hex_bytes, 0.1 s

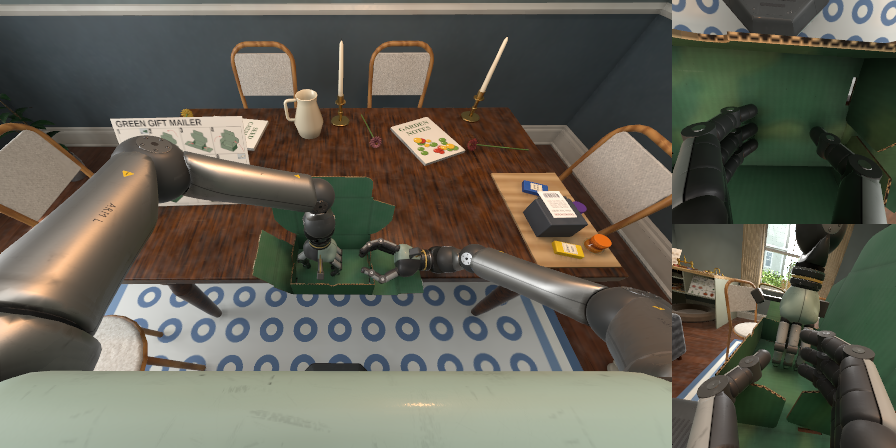R 84 648 327, -100 0 -2, -2 -28 96, 33, tips 0 -25 144, 23 26 146, 0 26 146, -23 23 146. L -47 717 347, -3 100 0, -100 -3 3, 60, tips 0 39 145, 23 -38 147, 0 -38 147, -23 -38 147. Base. Head 0 55. Camera 1498, 0 82 58, 100 0 0

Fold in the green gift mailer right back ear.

80880A7F7800800800B148008008008008008008008008008008008007FA7F87D08008008008F7800800800800800800800800800800800800800800800800800
